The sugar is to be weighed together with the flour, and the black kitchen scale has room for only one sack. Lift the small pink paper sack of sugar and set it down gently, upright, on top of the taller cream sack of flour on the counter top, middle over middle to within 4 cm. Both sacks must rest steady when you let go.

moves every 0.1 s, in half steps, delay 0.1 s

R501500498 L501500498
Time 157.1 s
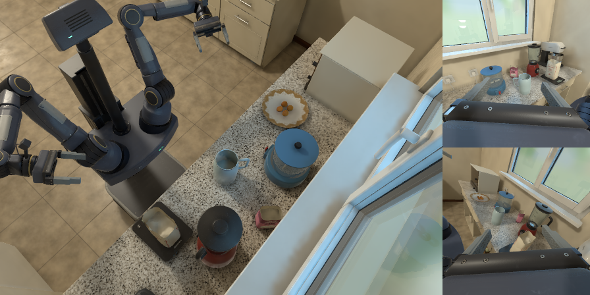C562 R397737351596528508520457412110e325732421 L502744495530516406405514472110e414727516

L504502486
L511506470
L518512449
L524516427
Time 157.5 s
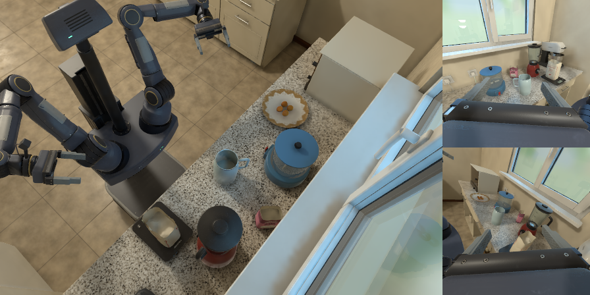C562 R397737351596528508520457412110e325732421 L503745491530516406405514472110e415727515

L528518412
L531522400
L535524397
L536524395502500501500
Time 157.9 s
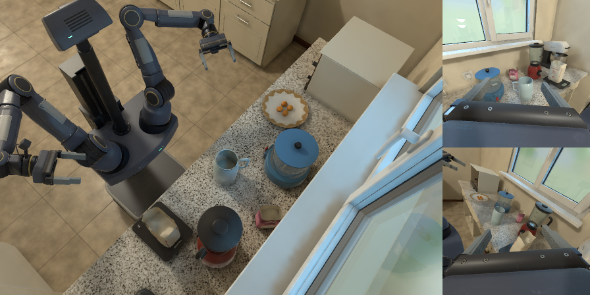C562 R397737351596528508520457412110e325732421 L509749472530516406405514472110e416725513

L534526395505500502500
L534526395512502503500
L534528395514502504500
L534528395515502505500
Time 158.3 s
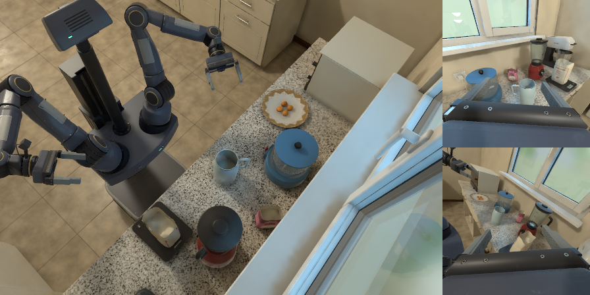C562 R397737351596528508520457412110e325732421 L515754453529520406404513474110e423722511

L533528396515504506500
L532526398515504506500
L533528396517502505500
L533526396517502505500
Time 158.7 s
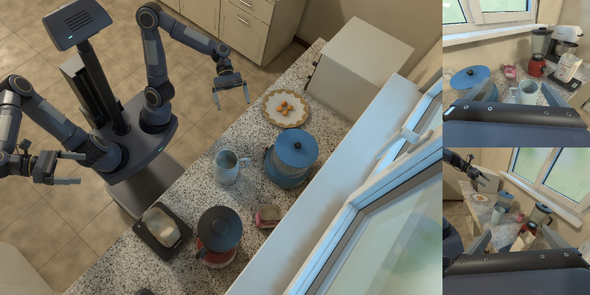C562 R397737351596528508520457412110e325732421 L523761428524533409403512478110e437718506

L535526397519504506500
L534526399519504506500
L534528399519504506500
L534530399519502506500
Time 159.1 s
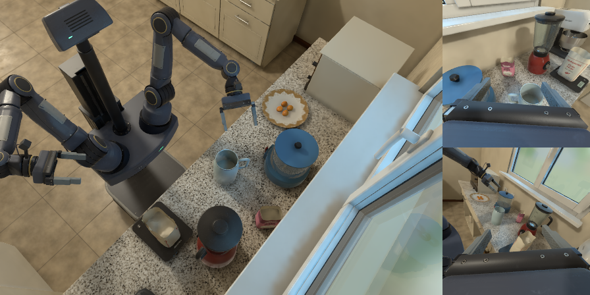C562 R397737350596528508520457412110e325732421 L530767406520547414402510483110e453715497

L536532400519502506500
L538536401519504506500
L538538405517504505500
L540544406517504505500
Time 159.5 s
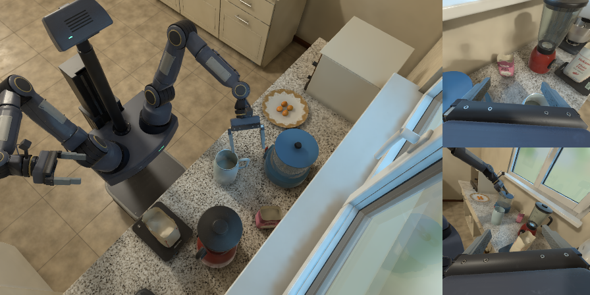C562 R397737350596528508520457412110e325732421 L538774386515559421401507487110e470717483

L542546409517502505500
L543548414517502505500
L545554419517504505500
L547562423517504505500
